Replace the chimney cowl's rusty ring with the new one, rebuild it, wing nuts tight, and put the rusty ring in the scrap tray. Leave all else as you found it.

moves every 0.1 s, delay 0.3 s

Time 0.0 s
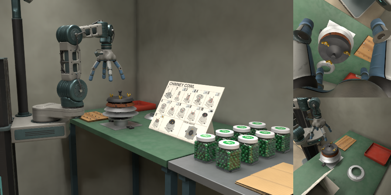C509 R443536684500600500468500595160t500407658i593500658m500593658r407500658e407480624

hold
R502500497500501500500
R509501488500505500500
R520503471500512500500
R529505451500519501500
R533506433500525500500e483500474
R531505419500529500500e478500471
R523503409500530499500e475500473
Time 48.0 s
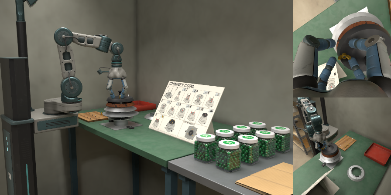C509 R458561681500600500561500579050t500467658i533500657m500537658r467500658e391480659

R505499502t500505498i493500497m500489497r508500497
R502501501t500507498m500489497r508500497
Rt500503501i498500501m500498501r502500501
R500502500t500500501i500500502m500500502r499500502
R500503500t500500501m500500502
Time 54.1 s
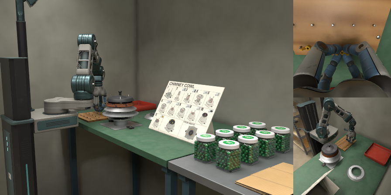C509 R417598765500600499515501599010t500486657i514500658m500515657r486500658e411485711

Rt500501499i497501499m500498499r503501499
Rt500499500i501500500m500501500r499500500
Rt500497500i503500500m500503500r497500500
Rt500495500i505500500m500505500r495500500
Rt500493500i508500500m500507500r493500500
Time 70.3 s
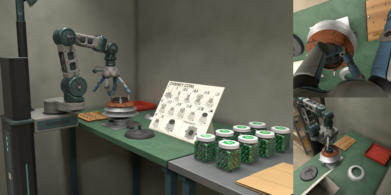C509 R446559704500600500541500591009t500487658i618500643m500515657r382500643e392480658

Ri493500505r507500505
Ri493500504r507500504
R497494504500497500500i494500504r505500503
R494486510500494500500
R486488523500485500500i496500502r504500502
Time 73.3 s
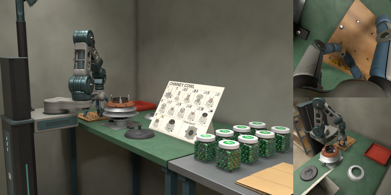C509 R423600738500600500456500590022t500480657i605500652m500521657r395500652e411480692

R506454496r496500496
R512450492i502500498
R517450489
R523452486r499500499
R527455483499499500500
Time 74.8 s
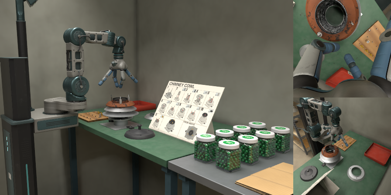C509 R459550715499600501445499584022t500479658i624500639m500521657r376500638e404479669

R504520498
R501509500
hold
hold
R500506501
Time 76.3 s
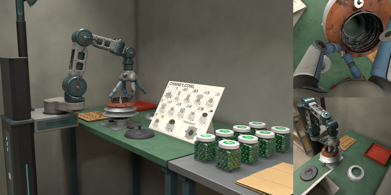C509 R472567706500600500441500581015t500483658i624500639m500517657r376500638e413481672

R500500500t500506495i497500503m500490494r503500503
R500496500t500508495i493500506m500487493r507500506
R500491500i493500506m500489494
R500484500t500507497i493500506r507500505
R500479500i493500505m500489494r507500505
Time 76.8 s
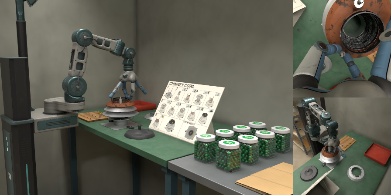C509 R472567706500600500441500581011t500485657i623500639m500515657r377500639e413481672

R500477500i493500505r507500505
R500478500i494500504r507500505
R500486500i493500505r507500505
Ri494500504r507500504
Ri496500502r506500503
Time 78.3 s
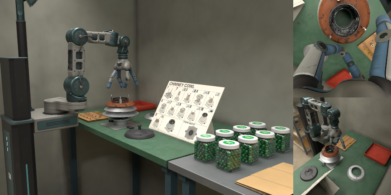C509 R462550714500600500441500581010t500486657i602500653m500515657r401500655e405479670

R460526530
R462531528
R464534528
R465535527
R466537526
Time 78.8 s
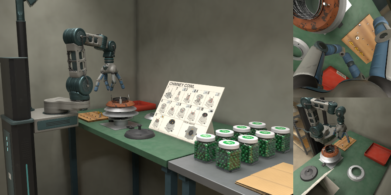C509 R439558731501600499440501580010t500486657i598500655m500515657r403500656e403479671

R468539524
R474544520
R480547515
R488543509
R494534504
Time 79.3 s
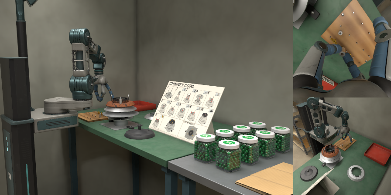C509 R421578745500600499440501580010t500486657i598500655m500515657r403500656e408479683

R498523501
R500514500
R500508500
R500505500t500506498m500492496
Rt500502499m500497499
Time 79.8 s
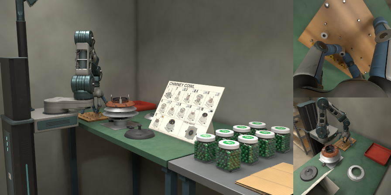C509 R415597750500600499440500580010t500486657i598500655m500515657r403500656e410481700

R500500500t500499500m500501500
Rt500497500m500503500
Rt500496500m500503500
hold
Rt500498500i509500496r491500495
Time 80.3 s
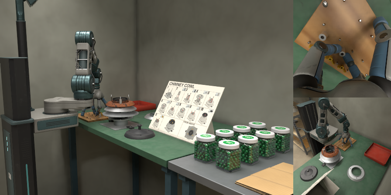C509 R415600750500600500440500580012t500485657i598500655m500516657r403500656e410481702

R501497500t500499500i517500490m500502500r483500490
R501487499t500499500i518500489r482500489
R502474496t500499500i516500489r484500489
R506461491i510500492r488500491
R511453485i507500494
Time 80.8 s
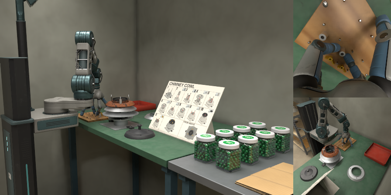C509 R415599750500600500440500580019t500481657i605500652m500519657r395500652e410481701

R517452477i504500496r496500496
R521456470r498500498
R523459467499501500500
R524461465499505500500i501500499
R525463464499519500500
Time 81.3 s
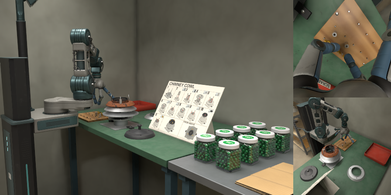C509 R419579744500600501440499580021t500480657i622500639m500520657r377500639e408479681

R526464464499533500500
R526470464499542500500e484500483
R526477464499546500500
R525485464499548500500
R525491466499548500500
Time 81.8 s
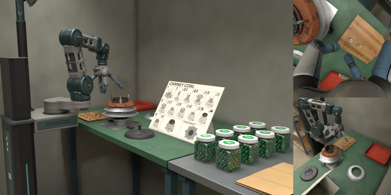C509 R432558725500600501463499593021t500480657i624500638m500520657r376500638e399481662

R525496466499547500500
R525498464499547500500
R525499463500547500500
R526501463500546499500
R528504460499544499500e506497504
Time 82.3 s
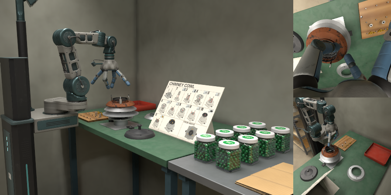C509 R446550706500600500548500588021t500480657i624500638m500520657r376500638e392481659

R528510461499540500500e511497503
R519519474500528500500
R508524489500514499500
R501517499499504499500
hold
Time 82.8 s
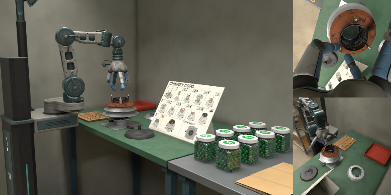C509 R460552685499600500597501524021t500480657i624500638m500520657r376500638e393480661

hold
hold
R500506500
R500512500
R500514500
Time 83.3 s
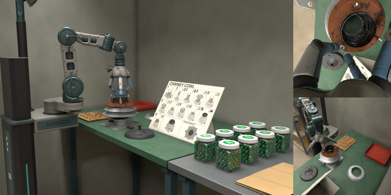C509 R462559683500600500599500511021t500480657i624500638m500520657r376500638e395480662

R500514500
R500512500
R500508500t500505500m500496500
R500505500
Rt500505500m500496500
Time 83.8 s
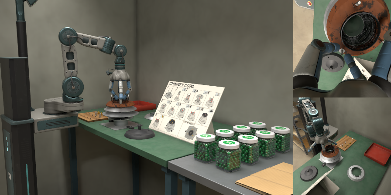C509 R462565683500600500599500511021t500480657i624500638m500520657r376500638e396479662

R500501500t500505500m500496500
Rt500501500m500496500
Rt500501499m500499499
R500499500t500504498i499500501m500494497r502500502
R500496500t500507496i497500503m500490494r505500505
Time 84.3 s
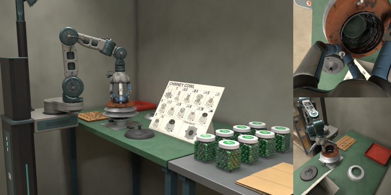C509 R462567683500600500599500511012t500485658i624500638m500516657r376500638e397479662

R500491500t500508496i494500505m500488494r507500506
R500484500i493500505r507500505
R500479500i493500505r507500505
R500477500i493500505r507500505
R500479500i494500504r507500505
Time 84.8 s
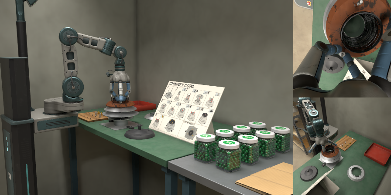C509 R462565683500600500599500511009t500487657i621500640m500515657r380500642e396479662

R500487501i494500504r507500505
Ri494500504r507500504
R500500500i495500503r507500504
Ri495500503r507500504
R499498500i495500503r507500504
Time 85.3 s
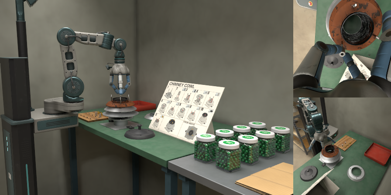C509 R462555683500600500599500511009t500487657i611500647m500515657r391500650e394480662

R493491502500502500500
R484484504500504500500i496500502
R468487509500508500500i496500502
R456495516500513500500
R456500529500517500500e479511480
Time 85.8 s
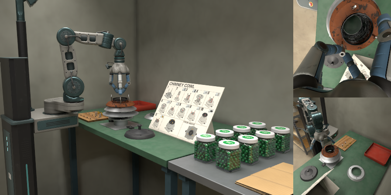C509 R461554683500600500599500510009t500487657i604500652m500515657r401500655e392480662

R462501540500519501500i498500502
R469502547500520501500
R473504550500522501500i497500502
R474510551501522501500e526500505
R474515550501522501500e529495511
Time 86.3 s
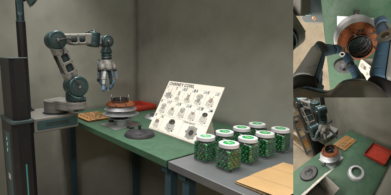C509 R441550695501600500599499485009t500487657i600500654m500515657r402500656e382485653

R475521547501521501500e528494519
R476525547501519501500
R476527546501517501500
R476528545501514501500
R477528545501508501500
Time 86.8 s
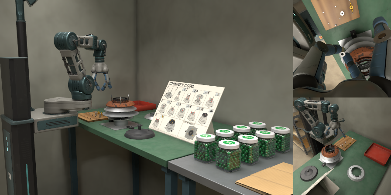C509 R427556721501600499585499447009t500487657i597500656m500515657r402500656e397485656

R477528545501503500500
R477530544
R478534542
R481540535
R486544528
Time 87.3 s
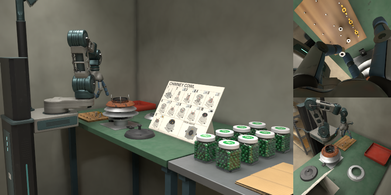C509 R416570742500600499573499431009t500487657i597500656m500515657r402500656e407481678

R491541517e502504542
R496535508
R499524500
R499514502
R499509501
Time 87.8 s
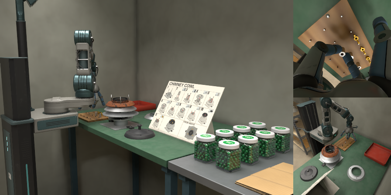C509 R406592762501600498573498431009t500487657i597500656m500515657r402500656e408480707

R500505499t500505498m500491496
Rt500502499m500497498
Rt500499500m500501500
Rt500497500m500503500
Rt500496500m500504500
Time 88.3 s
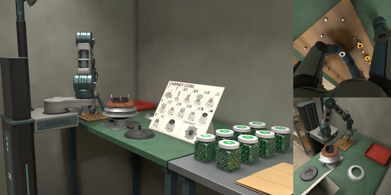C509 R406600762500600499573499431009t500487657i597500656m500515657r402500656e408482713

hold
Rt500497500i509500495m500502500r491500495
R501498500i517500490r485500491
R501488499t500498500i518500489m500501500r485500491
R502476497i517500488r486500490
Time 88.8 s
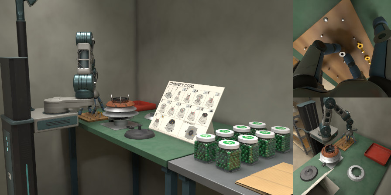C509 R406600762500600500573500431017t500482657i597500656m500519657r402500656e408482713

R507463491r488500490
R513457485i507500494r491500492
R520458477i504500496r494500495
R525462471
R528466467
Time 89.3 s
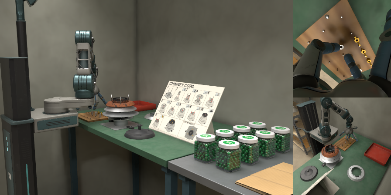C509 R407590760500600500573500431021t500480657i619500642m500520657r382500643e408480704

R530468465i501500499
R530470464i501500500
R530471464499499500500
R531471464
R531472464499498500500
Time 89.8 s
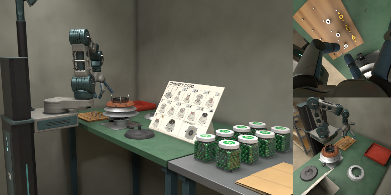C509 R420570745500600501573500431021t500480657i623500638m500520657r376500638e407480678

R532475462499498500500
R533479461499498500500
R534486459499498500500
R535492458499497499500
R536496458
